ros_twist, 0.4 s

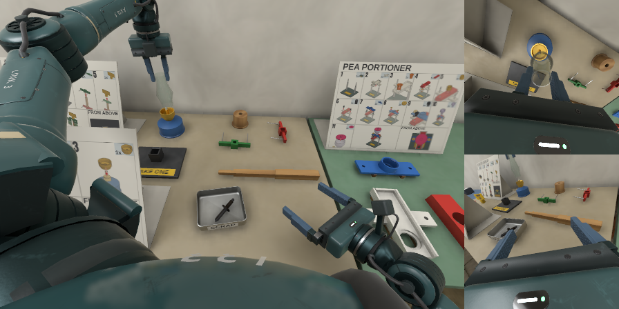R 398 26 109, 40 88 -24, 91 -41 0, 110. L 506 583 231, 0 0 -100, 66 -75 0, 35. Base. Head 32 46. Camera 98 43 512, 59 37 -72, 53 -84 0

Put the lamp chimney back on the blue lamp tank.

right_twist: {linear: {x: 0.000, y: 0.000, z: 0.000}, angular: {x: 0.00, y: 0.00, z: 0.00}}
right_gripper: {position: 0.110}
left_twist: {linear: {x: -0.001, y: 0.022, z: -0.002}, angular: {x: -0.01, y: 0.01, z: 0.00}}
left_gripper: {position: 0.031}
cmd_vel: {linear: {x: 0.000, y: 0.000}, angular: {z: 0.000}}
head: {pan: 0.00, tilt: 0.00}
